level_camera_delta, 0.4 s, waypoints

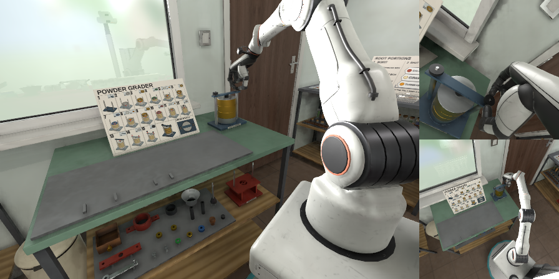R 143 208 1061, -2 100 3, -51 -4 86, 14, tips 24 43 154, 24 92 157, 9 64 89, -14 61 79, -31 59 73. Base. Camera 392, -2 43 90, 100 6 0

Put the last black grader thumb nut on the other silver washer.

R501496496499497499518t497486508i497516506m500498509r500498505l500498506 B500500500
